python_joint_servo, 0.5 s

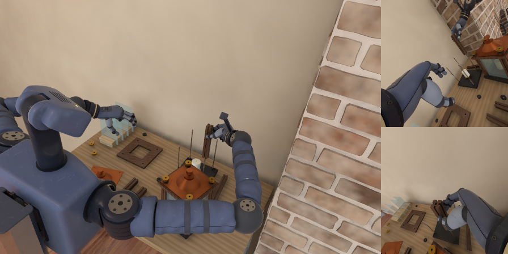R joints 96 63 -95 92 118 -35 34, 624 -216 1189, 0 77 -64, 100 0 0, 18, tips 15 29 124, 23 62 125, 7 63 125, -10 41 57, -21 39 54. L joints 73 68 -70 133 60 -37 31, 481 115 1158, 33 -33 -88, -62 63 -47, 66, tips 15 -6 124, 24 -87 125, 6 -87 125, -10 -41 66, -22 -39 60. Torso joints 780. Base. Camera -320 -606 1994, 71 36 -61, 50 -86 7
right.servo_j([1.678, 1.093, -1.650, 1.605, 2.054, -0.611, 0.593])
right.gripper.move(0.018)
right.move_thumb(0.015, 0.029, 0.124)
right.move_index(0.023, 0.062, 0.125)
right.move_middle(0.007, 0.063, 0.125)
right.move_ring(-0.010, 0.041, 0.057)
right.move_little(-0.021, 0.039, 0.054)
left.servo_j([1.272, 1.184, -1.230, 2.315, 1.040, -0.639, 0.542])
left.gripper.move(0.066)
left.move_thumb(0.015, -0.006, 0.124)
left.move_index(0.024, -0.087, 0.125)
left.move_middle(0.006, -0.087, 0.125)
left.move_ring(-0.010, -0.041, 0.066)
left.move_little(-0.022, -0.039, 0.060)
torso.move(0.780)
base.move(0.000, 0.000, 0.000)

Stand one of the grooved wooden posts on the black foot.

right.servo_j([1.616, 1.092, -1.643, 1.603, 2.059, -0.578, 0.546])
right.gripper.move(0.003)
right.move_thumb(0.018, 0.058, 0.112)
right.move_index(0.021, 0.046, 0.120)
right.move_middle(0.005, 0.048, 0.119)
right.move_ring(-0.011, 0.042, 0.056)
right.move_little(-0.020, 0.039, 0.055)
left.move_little(-0.021, -0.039, 0.059)
